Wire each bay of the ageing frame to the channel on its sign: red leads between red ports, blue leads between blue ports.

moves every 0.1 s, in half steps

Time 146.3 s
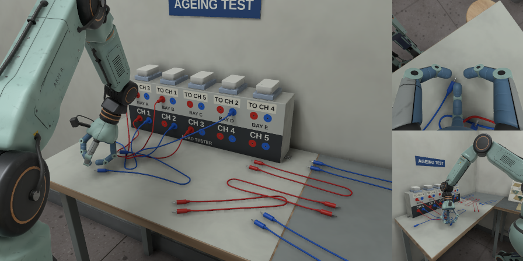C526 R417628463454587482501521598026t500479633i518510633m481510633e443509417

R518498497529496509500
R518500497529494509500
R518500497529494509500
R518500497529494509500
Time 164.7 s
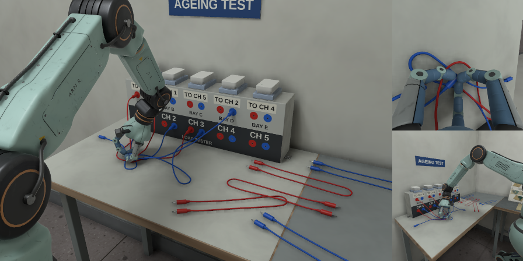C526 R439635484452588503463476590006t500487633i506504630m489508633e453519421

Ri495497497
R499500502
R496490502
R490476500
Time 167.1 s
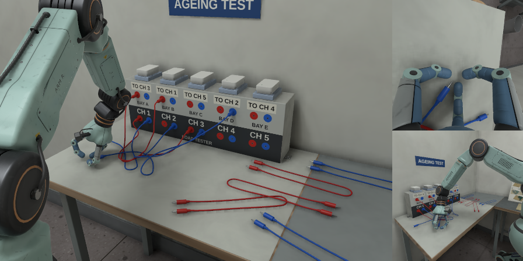C526 R408635481452588498453476585024t500479633i517509632m483511633e438516423

Ri501502501
hold
R500490500
R500478500
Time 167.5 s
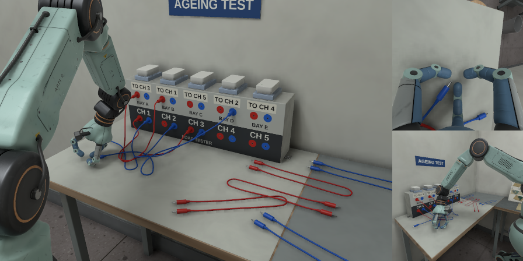C526 R408634481452588498453476585025t500479633i518511632m482510633e438516422

R507474495499500507500
R519482490500500516500
R526486488499500520500
R527486486499500520500
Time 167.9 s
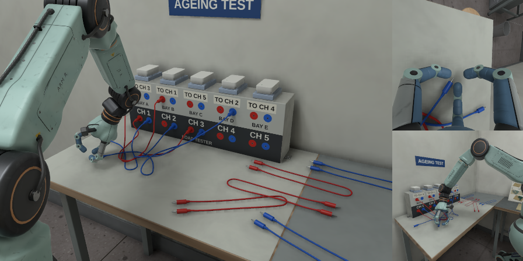C526 R411630478442582498457471585025t500479633i518511632m482510633e442514421

R516492490500500516500
R505498497
R501500498
R500500500
hold
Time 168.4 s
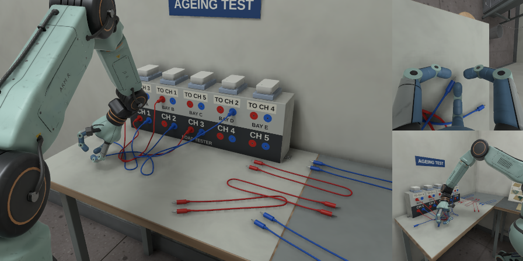C526 R413629477438579498458469585025t500479633i518511632m482510633e445515420

hold
R513508513498492499500t500502499i499499499m501499499
R525518529498484499500t500505497i494496496m507496496
R530522535500482500500t500503499i497498498m504498498
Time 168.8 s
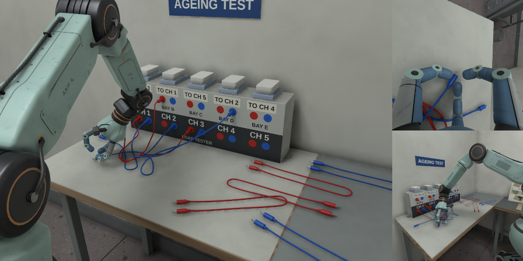C526 R416631481439579493452470582019t500482631i515509630m486509631e446519423

R529522531500484500500t500506497i492495495m508495495
R517524517500490500500t500498502i502501502m498501502
R506526505t500501500i498498500m502498500
R500518500t500497503i504502504m495503504
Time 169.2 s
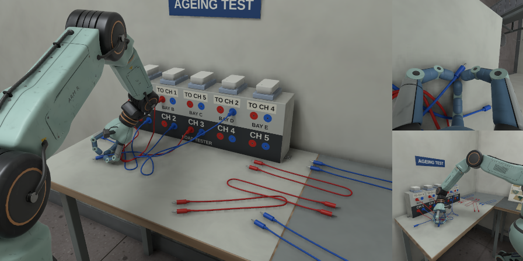C526 R420635484439579489447470579014t500483630i513507630m488507630e448527427

hold
Ri503502502m495502503
R499512502t500503502i496498500m501498502
Rt500504502
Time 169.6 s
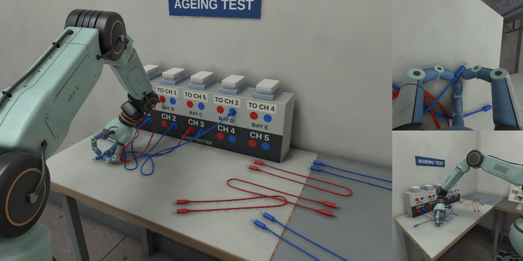C526 R420635484440579489446470579016t500484631i515508632m488509632e448527427

Rt500504501i496498500m502497501
Rt500505500i496498500m503496500
Rt500504500i501500500m503496500
Rt500499500m503496500
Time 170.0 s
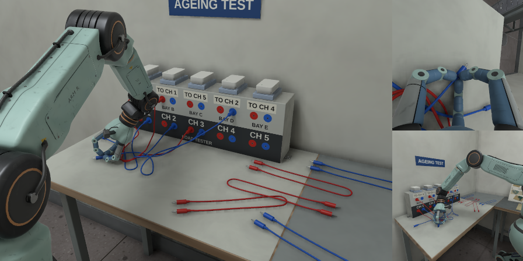C526 R420636484440579489446470579007t500490632i511506632m492507633e448527427

Rt500501499i497498498m502497498
Rt500502498i494497497m502496496
Rt500503499m503497497
R497508500t500504498i495497498m504496496
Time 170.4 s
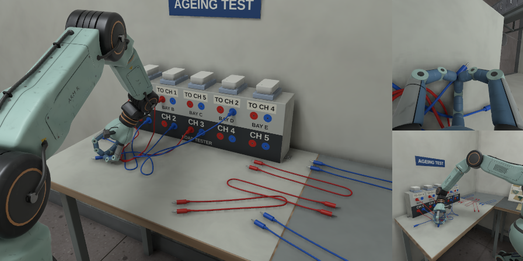C526 R420636484440579489446470579004t500489632i509505630m492506632e448528427

hold
Rt500505497m505495494
Rt500506497i495497498m506494495
R497506500t500506497i495498498m507494494
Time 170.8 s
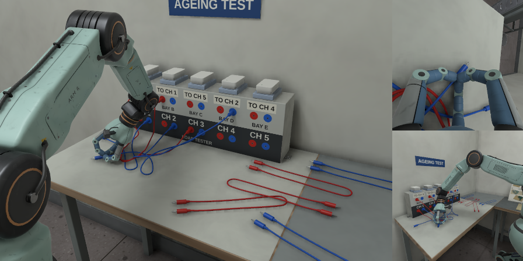C526 R420636484440579489446470579001t500491631i506503629m493506632e448528427

R497490500t500506497i494497497m508493494
R497470500
R497440500502504501500t500507495i493496495m510492492
R500422500502514501500t500508495i492496495
